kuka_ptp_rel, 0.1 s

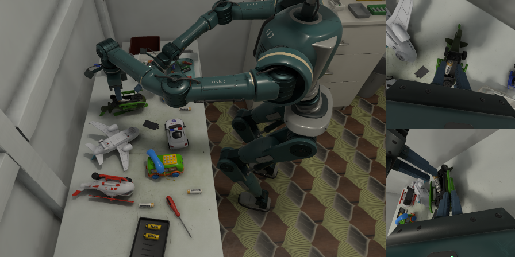R joints 79 0 -100 63 -111 17 53, 591 197 825, 45 74 -50, 56 -67 -49, 6. L joints 86 28 -80 49 -101 93 56, 626 278 855, 2 4 -100, 58 -81 -2, 24. Torso joints 290. Base. Camera 77 891 1614, 22 -58 -79, -93 -36 0

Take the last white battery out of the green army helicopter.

R: GRIP(0.1)
L: PTP_REL {A1 -0.25, A2 0.00, A3 -0.04, A4 -0.01, A5 -0.06, A6 -0.27, A7 0.00}
